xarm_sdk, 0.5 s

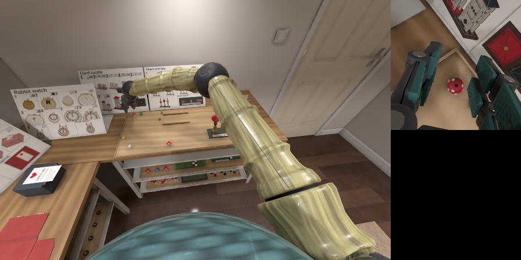R 955 336 93, 46 40 -79, 64 -77 -2, 44. Base. Head -7 45. Camera 131 -10 652, 70 -9 -71, -12 -99 0
arm.set_servo_cartesian([955.1, 336.4, 92.8, -178.7, -37.8, 39.2])
arm.set_gripper_position(331)
base.move(0.0, 0.0, 0.0)
head.move(-7.0, 45.0)

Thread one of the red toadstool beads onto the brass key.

arm.set_servo_cartesian([956.7, 333.7, 90.8, -179.0, -38.1, 39.4])
